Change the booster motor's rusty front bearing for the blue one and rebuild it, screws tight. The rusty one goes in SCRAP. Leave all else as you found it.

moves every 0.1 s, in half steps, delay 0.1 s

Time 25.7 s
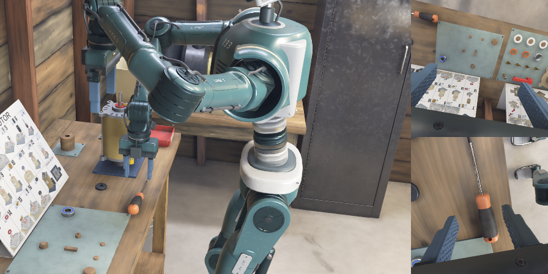C526 R467708604500600500599500489059e474612666 L453619532500600500489500401110e497588476

R503524490e499510483
R502544484
R502558478
R504560480499500502500
R503552490
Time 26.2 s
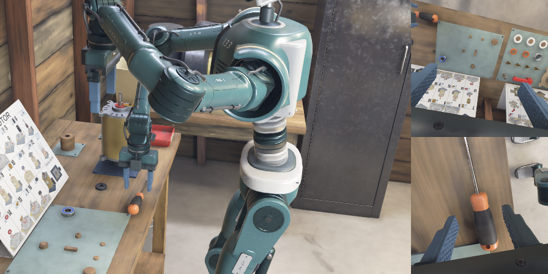C526 R467718600501600500599499489059e474618661 L453619532500600500489500401110e497588476

R501542496
R501530498
R500516500
Re503510505
hold
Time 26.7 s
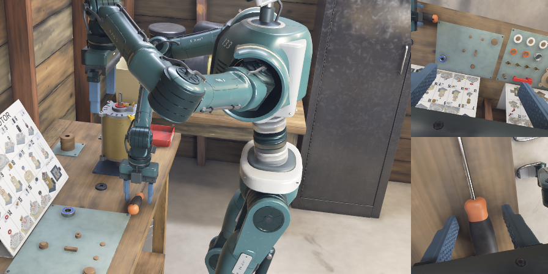C526 R468727600500600500599500489059e476625658 L453619532500600500489500401110e497588476

R499500502500500500460
R498500499500500500460
R498500499500500500460
R501500498500500500460
R500500500500500500463
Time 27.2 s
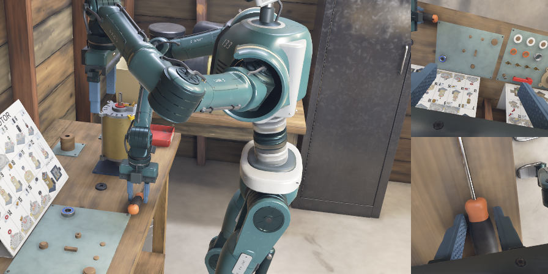C526 R467727600500600500599500489033e476626658 L453619532500600500489500401110e497588476

hold
hold
hold
R500486500 L503502513506500500460
R500470500 L504504528513500497460
R500444500 L510506546520498495460
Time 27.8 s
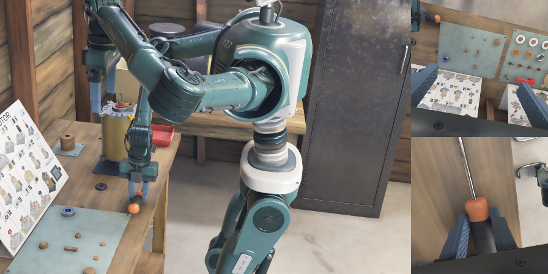C526 R467725600500600500599500489029e476625658 L453619534500600503489503401103e497588476

R500422500 L512506562526498495460
R498402501496502501500e493432533 L513506570532498497461
R499396502490502499500e497428541 L513506572533498495500
R498392501481500501500 L513506572533498495500
R496394501475498501500 L513506572533498495500
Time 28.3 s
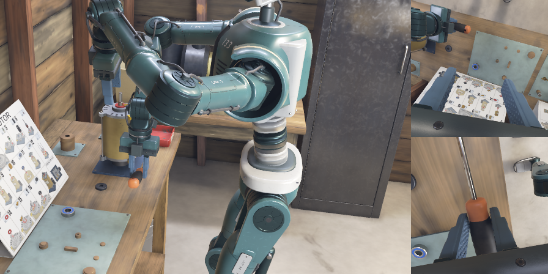C526 R467702600499600495599500488029e474611666 L456620551504596528491529405058e495590476

R493392502466500503500 L515506571533498495500
R493392504460500503500 L515506571533498495500
R490390506451500505500e550476610 L511508570530498496500e496510501
R490392506445500505500e562490611 L512512568528498496500e493508504
R490396506444500507500e567506600 L510516561524500496500e491510504
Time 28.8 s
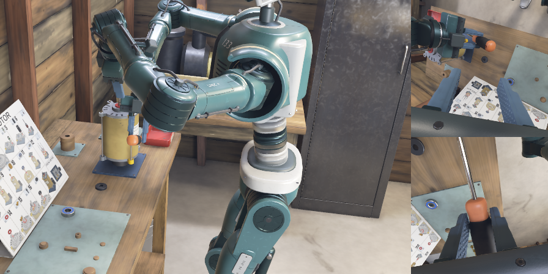C526 R465673601495591459599500489029e482600690 L459622569506584554495554416050e494593477

R491406504448498506500e563518584 L510522555519500497500
R493430504462498504500e548520557 L507526548513500499500
R495458503475500501500e529516531 L506530543508500500500
R498482499487500501500 L506534539506498500500
R498494499 L504536537
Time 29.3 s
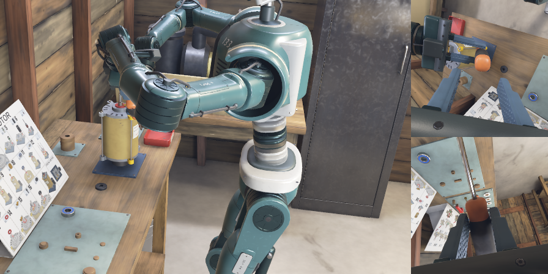C526 R463654602492571430599500489029e495603709 L461629583507576565496565424050e489595480

L505538535
L503536532
L503530526
L503522519
L501512511
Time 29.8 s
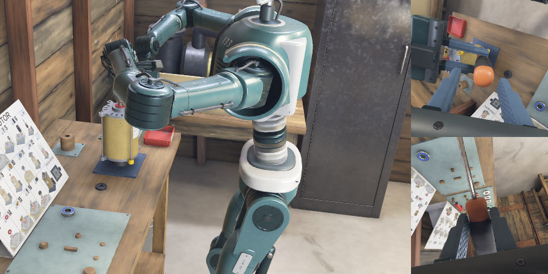C526 R463654602492571430599500489029e496604709 L462638591507575565496566425050e484597484

hold
hold
hold
L499508504
L499520510
L499534518
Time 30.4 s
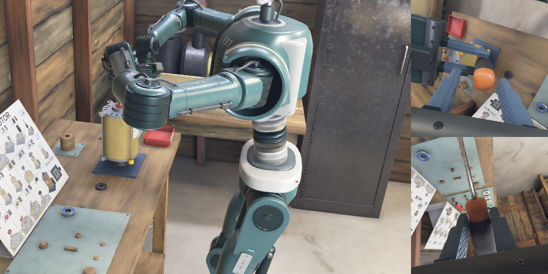C526 R463654602492571430599500489029e496604709 L462640593507575565496566425050e482598485

L499540525502500499500
L501540527
L501534525500500500500
L502526521
L501518517
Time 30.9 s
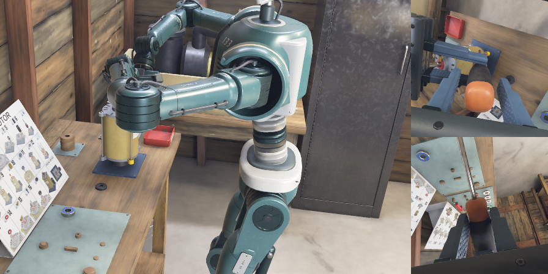C526 R463654602492571430599500489029e496604709 L462650599507575566496566425050e478602490

L502512509
hold
L500500500
L500498500500500500460
L500498500500500500460
L500500500500500500460
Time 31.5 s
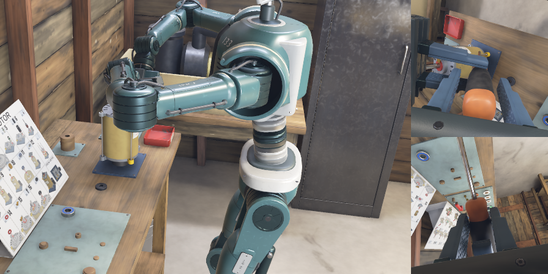C526 R463654602492571430599500489029e496604709 L462652601507575566496566425050e476603492

L500500500500500500460
hold
hold
hold
hold
R500500500500500500521
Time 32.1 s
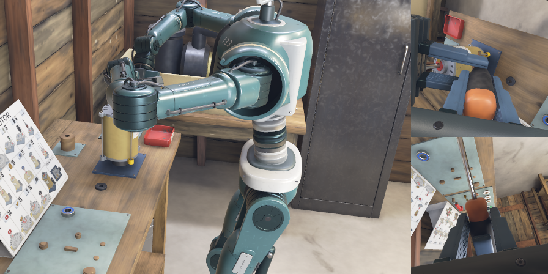C526 R463654602492571430599500489029e496604709 L462652601507575566496566425029e476603492

hold
hold
hold
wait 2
R501496504
R503488511
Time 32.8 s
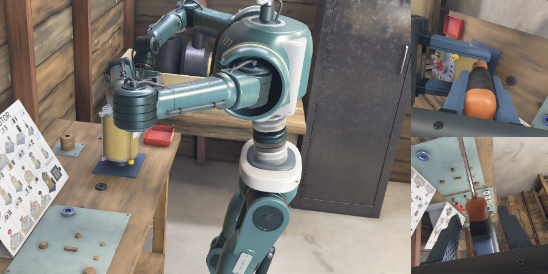C526 R463654602492571430599500489050e496604709 L462652601507575566496566425029e476602492

R504474528500502500500
R505458547501504498500
R506452568506514493500 L498496499498502501500
R507458585512530487500 L496486499493504504500
R509470594516544480500e568462540 L490470499484510506500
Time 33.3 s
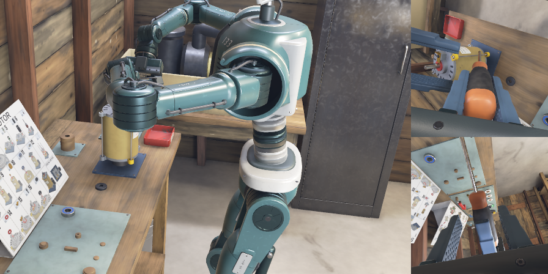C526 R464646612490572431599498484050e504601716 L462652601507575565496566425029e476602492

R508482596519554476500 L482454497471516508500e476444541
R507488593520558472500 L476440495463520512500
R507492593520558472500 L474432495458522515500
R511492594522558473500 L474430495458522515500
R511492594522558473500 L473428494458522515500
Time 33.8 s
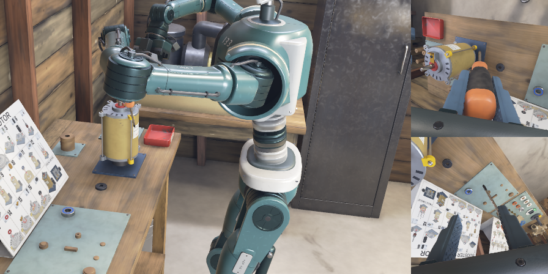C526 R466641637480585452579485441050e520593725 L457639600508590542479543412029e470589504

R511490594522558473500 L473428494459522513500
R513490595522558473500 L474430495459522513500e501432577
R515490596522558473500 L478442496466518511500
R515490596522558473500e518488503 L484460498476512510500
R514490589522556473500 L490478497488506505500
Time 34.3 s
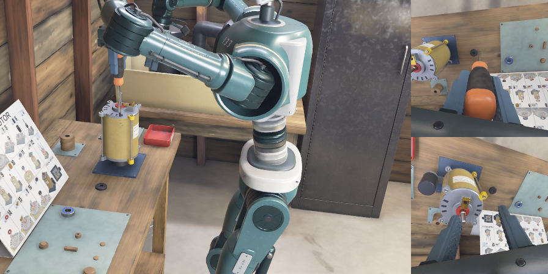C526 R469638661484596479535486407050e528591727 L450621598502600506458506409029e469572523

R514490583522552475500 L494492498495502503500
R512492568518544480500 L498498499
R509494548512530487500
R504496528507516491500
hold
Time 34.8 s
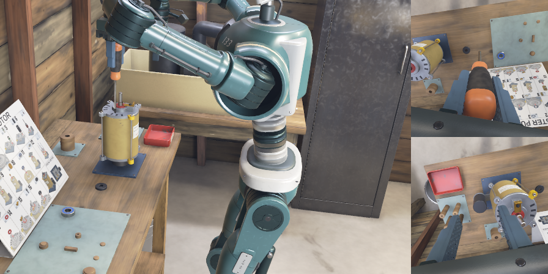C526 R472636681498600499492498400050e531590728 L449618598500600500456500410029e469569526

R499500502502502499500
hold
hold
B500498500
B500495500
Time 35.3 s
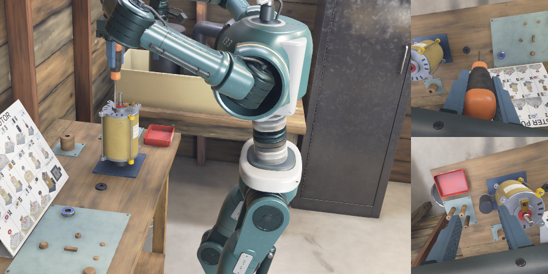C526 R472636682500600500489500401050e530590728 L449618598500600500456500410029e469569526

B499490500
B499484500
B499478501
B499474501
B498471501
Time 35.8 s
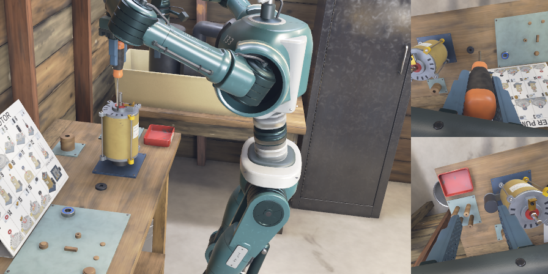C526 R473635688500600501489501401050e531590734 L450618604500600500456500410029e470569532

L500500500 B498467501
B498465501
B499463501
B499462501
B498463501
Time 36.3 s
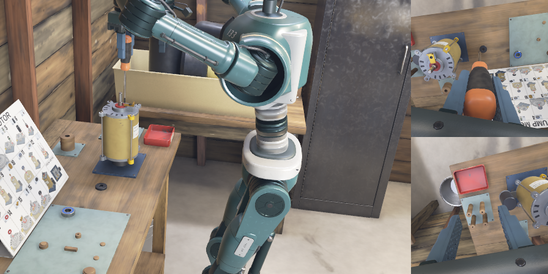C526 R476636705500600500490500401050e534590751 L453618621500600500456500410029e473569549

B498464501
B498466501
B498468501
B499472501
B499475501
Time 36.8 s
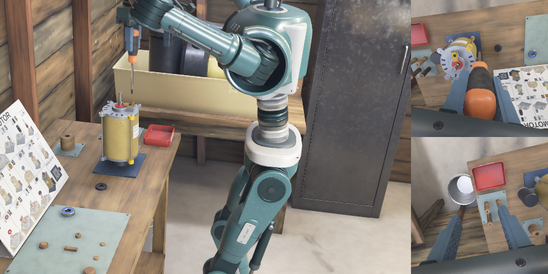C526 R478636723500600500490500400050e536590769 L456618639500600500457500410029e476569567

B499480501
B499485501
B500491500
hold
hold
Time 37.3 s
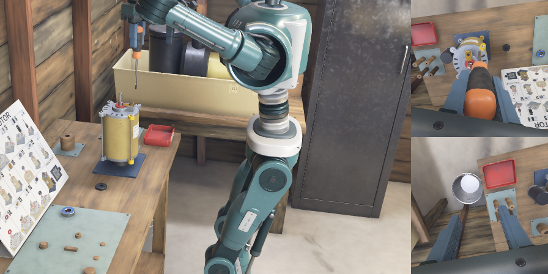C526 R480636733500600500490500400050e537590779 L458618649500600500457500410029e478569576

hold
hold
hold
L500488500
L500484500500508500500
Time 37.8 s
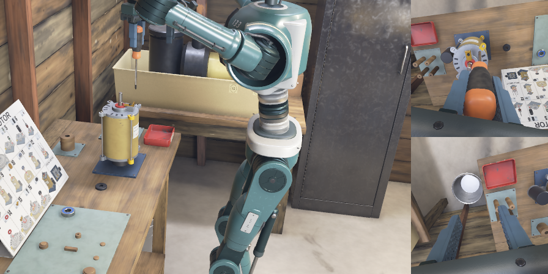C526 R480636733500600500490500400050e537590779 L458618648500600500457500410029e478569576

L500504500500550500500
L500536500500594500500e485534496
L499552498498618499500e483542493
L499550498500620500500e485542496
L499540498500622500500e487538496
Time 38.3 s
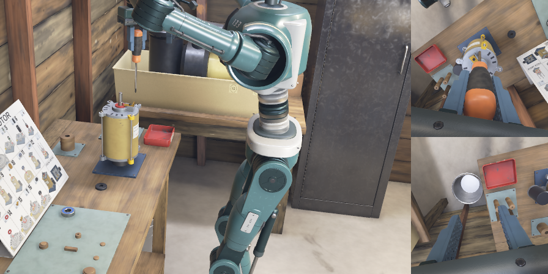C526 R480636733500600500490500400050e537590779 L457623648500600500415500447029e476575576

L497526497500622500500e488534497
L495512496499624502500e492524498
L493504494498622501500e494520498
L493498494498622499500e496516499
L493500494498622499500e497516497
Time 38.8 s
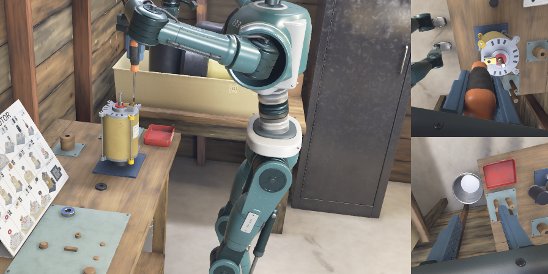C526 R480636733500600500490500400050e537590779 L456629647500600500415500553029e473583575

L493502496500622500500e497516497
L493508496500622500500e495522496
L495512496500622500500e495524496
L499518498500622500500e496520499
L498520499500624500500e497522497
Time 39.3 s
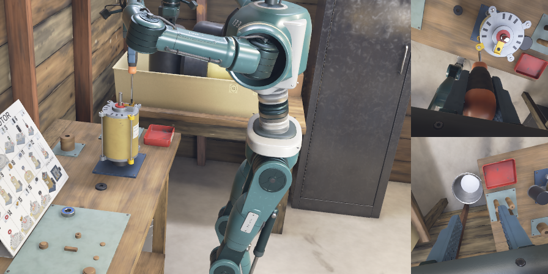C526 R480636733500600500490500400050e537589779 L455630646500600500509500600029e472588574

L500518500500616500500e497522497
L500510500500574500500e498512499
hold
L500500500500504500500
hold
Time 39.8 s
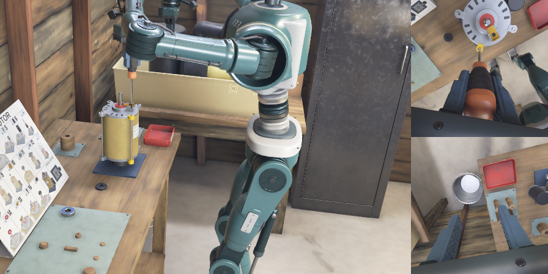C526 R480636733500600500490500400050e537590779 L455634646500600500576500565029e471592574

L500502500
L501514498
L501526498
L501528498
L500522500
L500516500
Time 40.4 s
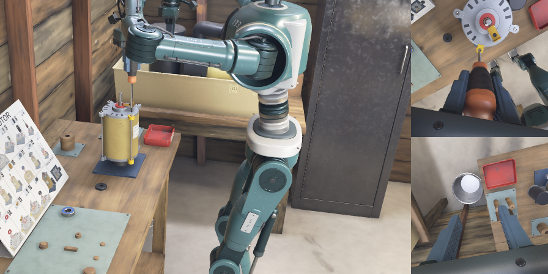C526 R480636733500600500490500400050e537590779 L455638646500600500576500565029e471594573

L500512500500492500500
L500508500500452500500
L500506500500406500500e501496496
L500506500500382500500
L500506500500378500500
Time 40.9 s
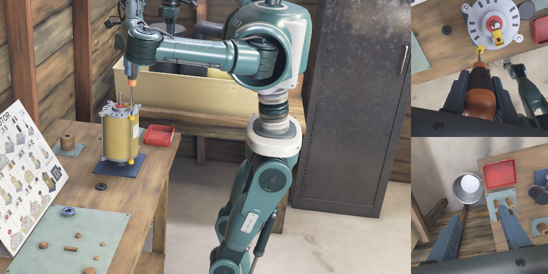C526 R480636733500600500490500400050e537589779 L455641646500600500550500586029e471595573

L500504500500378500500e502488501
L500504500500376500500
L500504500500376500500
L500504500500378500500
L500504500502378501500e502486499
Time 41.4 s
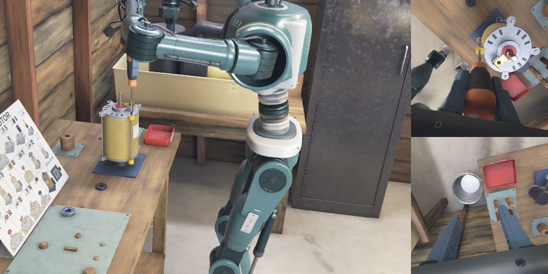C526 R480636733500600500490500400050e537590779 L455641646500600500446500584029e471593573

L500504500502376501500
L500504500500376500500
L498504499500378500500
L498504499500378500500e502488499
L498504499502378501500
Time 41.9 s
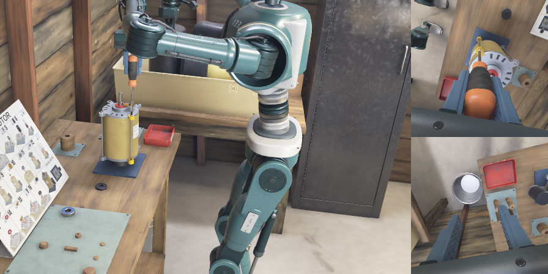C526 R480636733500600500490500400050e537590779 L455641646500600500401500489029e472590573

L500504500502376501500
L500504500500378500500e503484503
L498504499500378500500
L498504499500378500500
L498504499500378500500e503484503
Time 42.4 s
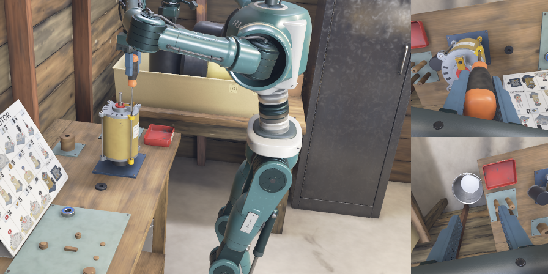C526 R480636733500600500490500400050e537590779 L455641646500600500466500406029e473586573

L498504499500378500500
L500504500500376500500
L500504500500376500500
L501504498500378500500e504484501
L501504498500386500500
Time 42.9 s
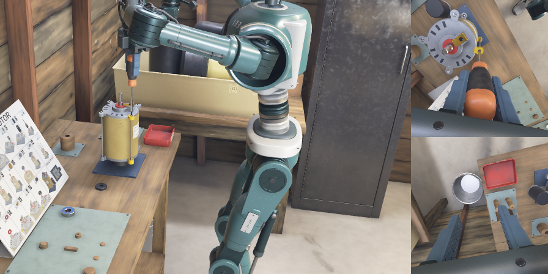C526 R480636733500600500490500400050e537590779 L455641646500600500569500428029e474583573

L501506498500426500500
hold
hold
hold
L500494500
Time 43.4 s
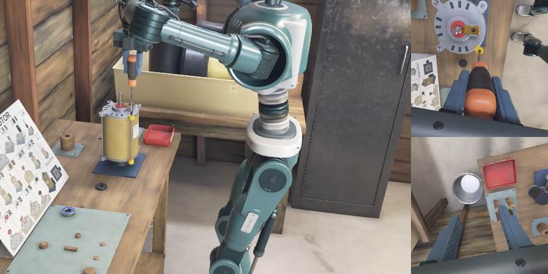C526 R480636733500600500490500400050e537590779 L455641646500600500597500474029e474581573

L500486500498508499500
L500484500498548499500e501494502
L500492500500592500500e498506499
L500498500500614500500e497514497
L500500500500618500500
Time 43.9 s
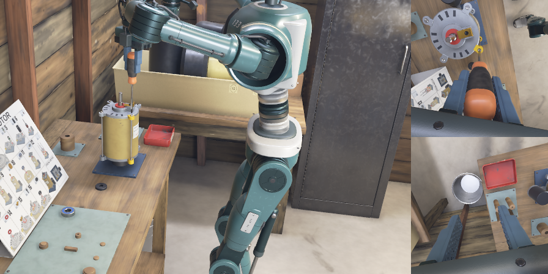C526 R480636733500600500490500400050e537590779 L455638646500600500576500436029e474580573

L500500500500620500500
L500498500500620500500e496512499
L500500500498620499500
L500500500498620499500
L500500500500620500500e498512499
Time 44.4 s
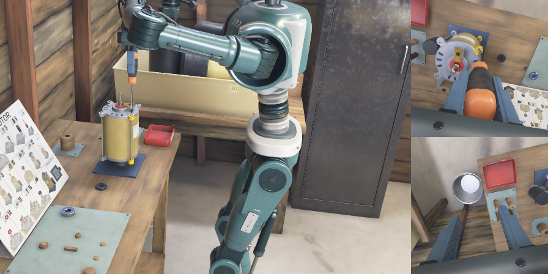C526 R480636733500600500490500400050e537589779 L455638646500600500479500402029e473585573

L500500500500620500500
L500500500499618502500
L500500500499618502500
L500500500498618499500e498508501
L500498500498620499500
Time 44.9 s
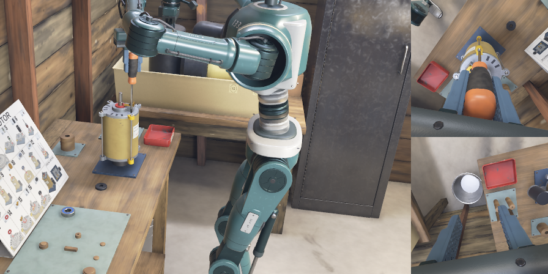C526 R480636733500600500490500400050e537590779 L455639646500600500404500473029e472589573

L500500500498620499500
L501502498500620500500e498512499
L500500500500620500500
L500502500499620502500
L500502500499620502500e498510499
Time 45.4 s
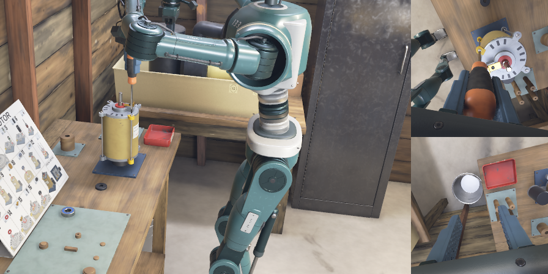C526 R480636733500600500490500400050e537590779 L455639645500600500431500573029e472592573

L500502500500620500500
L500502500498620499500
L500504500498612499500e499506504
L500508500500572500500
L500512500500520500500
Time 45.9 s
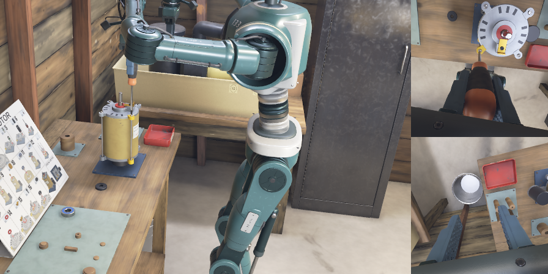C526 R480636733500600500490500400050e537589779 L455640645500600499527501596029e471594573

L500510500502456501500
L500506500500408500500
L500504500500384500500e501494496
L500504500500378500500
L500504500500378500500e502488501
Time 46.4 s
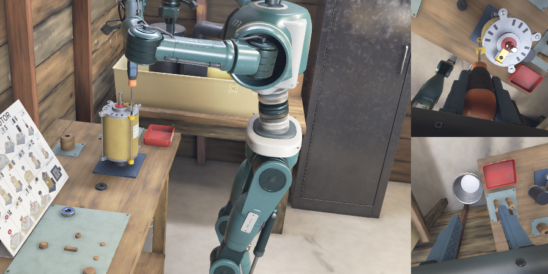C526 R480636733500600500490500400050e537589779 L455641646500600500468500595029e471594573

L500504500500378500500
L500504500500378500500
L500504500502378501500
L500504500502378501500e502486501
L498504499500380500500
